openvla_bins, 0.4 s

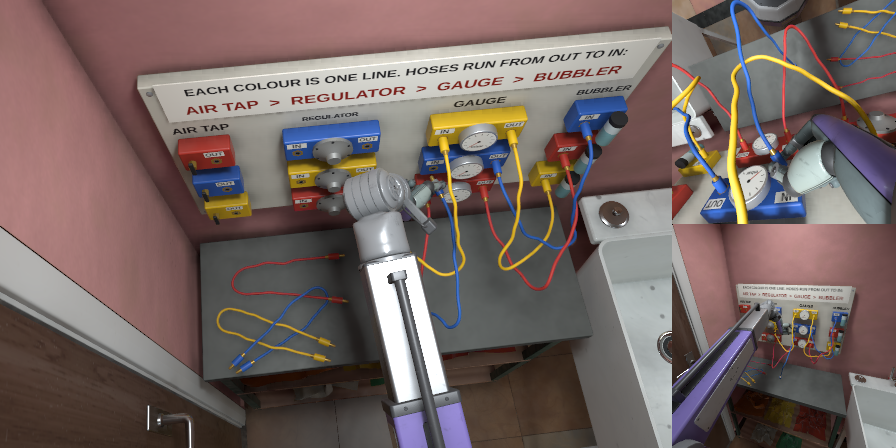R 178 -68 1055, 73 -46 51, -26 50 83, 0, tips 22 40 121, 16 61 122, 7 33 70, -8 29 64, -17 31 56. Base. Camera 1277, 0 -40 -92

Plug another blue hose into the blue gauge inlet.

130 125 133 90 107 148 0 129 128 127 128 129 129 128 128 128 128 128 128 128 128 128 128 128 128
